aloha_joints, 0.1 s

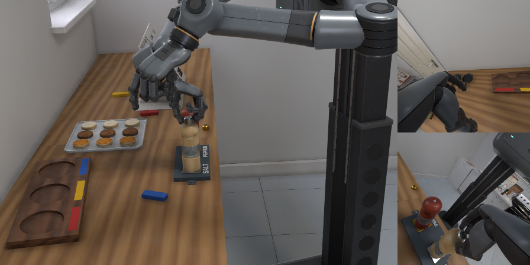R joints 67 18 -72 74 102 -101 -119, 459 19 1036, -1 1 -100, -99 -13 1, 28, tips 17 24 123, 26 69 125, 6 69 125, -13 40 66. L joints 25 77 -25 117 51 -69 72, 600 338 1221, 7 -19 -98, -91 -42 1, 46, tips 17 -4 124, 27 -88 125, 6 -44 75, -13 -40 66. Torso joints 869. Base. Camera 751 1391 1610, -21 -89 -41, -97 25 -6
[0.435, 1.345, -0.437, 2.038, 0.893, -1.208, 1.260, 0.48, 0.017, -0.004, 0.124, 0.027, -0.088, 0.125, 0.006, -0.044, 0.075, -0.013, -0.040, 0.066, 1.162, 0.318, -1.259, 1.286, 1.777, -1.771, -2.082, 0.29, 0.017, 0.024, 0.123, 0.026, 0.069, 0.125, 0.006, 0.069, 0.125, -0.013, 0.040, 0.066, 0.869, 0.000, 0.000, 0.000]

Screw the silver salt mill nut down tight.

[0.435, 1.346, -0.437, 2.039, 0.893, -1.208, 1.260, 0.48, 0.017, -0.003, 0.124, 0.027, -0.088, 0.125, 0.006, -0.044, 0.075, -0.013, -0.040, 0.067, 1.166, 0.310, -1.264, 1.278, 1.772, -1.779, -2.092, 0.29, 0.017, 0.024, 0.123, 0.025, 0.070, 0.125, 0.006, 0.068, 0.124, -0.013, 0.040, 0.066, 0.869, 0.000, 0.000, 0.000]
